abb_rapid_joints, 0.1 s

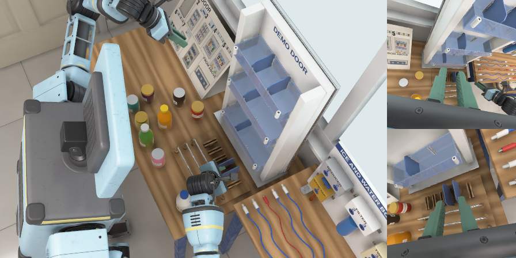R joints 91 27 -83 112 44 -68 79, 508 7 222, 51 38 -77, 26 -92 -29, 24. L joints 142 79 -73 122 99 -88 56, 413 345 563, 68 -20 -71, 2 -96 29, 18. Torso joints 461. Base. Camera 253 -499 1712, 11 42 -90, 98 -18 4
T_ROB_R: MoveAbsJ [91.3,26.7,-83.2,112.1,44.2,-68.1,78.5], vmax, fine, tool0;
T_ROB_R: g_MoveTo 23.9;
T_ROB_L: MoveAbsJ [142.2,78.7,-73.3,122.1,99.4,-88.1,55.7], vmax, fine, tool0;
T_ROB_L: g_MoveTo 18.0;
Set_torso [461.5];
Set_base [0.0,0.0,0.0];

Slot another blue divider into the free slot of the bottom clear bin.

T_ROB_R: MoveAbsJ [88.5,19.9,-88.6,107.2,32.4,-71.2,80.0], vmax, fine, tool0;
T_ROB_L: MoveAbsJ [139.7,89.8,-72.0,123.2,106.3,-85.0,44.8], vmax, fine, tool0;
Set_base [-0.1,0.1,0.0];
